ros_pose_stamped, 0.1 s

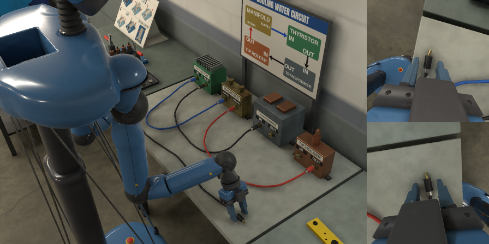R 349 -408 22, 2 -33 -94, -100 -6 0, 42. L 300 385 24, -3 37 -93, 100 7 0, 42. Base. Camera -262 -1133 1223, 38 68 -63, 84 -54 -6
right_pose: {position: {x: 0.3493, y: -0.4084, z: 0.0218}, orientation: {x: 0.717, y: -0.677, z: 0.123, w: 0.117}}
right_gripper: {position: 0.0415}
left_pose: {position: {x: 0.2997, y: 0.3848, z: 0.0240}, orientation: {x: -0.671, y: -0.718, z: -0.128, w: 0.137}}
left_gripper: {position: 0.0415}
base: {forward: 0.0000, left: 0.0000, turn_left: 0.000}

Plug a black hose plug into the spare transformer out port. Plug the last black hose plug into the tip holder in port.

right_pose: {position: {x: 0.3490, y: -0.4083, z: 0.0170}, orientation: {x: 0.717, y: -0.676, z: 0.124, w: 0.116}}
left_pose: {position: {x: 0.2997, y: 0.3848, z: 0.0188}, orientation: {x: -0.671, y: -0.718, z: -0.128, w: 0.135}}
base: {forward: -0.0001, left: -0.0001, turn_left: 0.000}
